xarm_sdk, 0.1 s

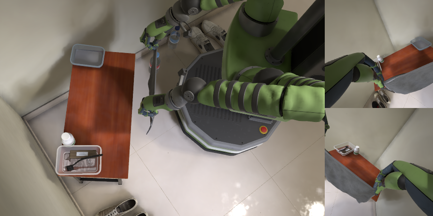R 482 131 844, -5 -1 -100, 95 30 -5, 0, tips 13 41 145, 24 51 143, 6 56 143. L 444 397 844, -4 -2 -100, -97 -23 5, 1, tips 14 -34 146, 22 -52 143, 6 -49 144. Camera 477 774 1915, -5 -35 -94, -98 -17 12
right.set_servo_cartesian([481.8, 131.1, 843.9, -177.1, -0.1, 107.4])
right.set_gripper_position(0)
right.move_thumb(13.1, 40.8, 144.8)
right.move_index(23.9, 51.3, 143.3)
right.move_middle(5.7, 56.3, 142.9)
left.set_servo_cartesian([444.2, 397.1, 844.3, 177.3, -0.3, -76.5])
left.set_gripper_position(7)
left.move_thumb(14.4, -34.5, 145.9)
left.move_index(22.3, -51.7, 142.8)
left.move_middle(5.5, -49.2, 143.8)

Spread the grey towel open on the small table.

right.set_servo_cartesian([480.8, 132.7, 849.6, -177.1, 0.3, 107.2])
right.move_thumb(16.0, 59.1, 141.8)
right.move_index(21.2, 40.6, 138.7)
right.move_middle(5.7, 51.2, 141.0)
left.set_servo_cartesian([443.2, 399.4, 850.0, 177.0, -0.3, -76.4])
left.set_gripper_position(0)
left.move_thumb(16.5, -52.8, 143.8)
left.move_index(20.8, -43.1, 139.2)
left.move_middle(5.3, -41.7, 140.5)
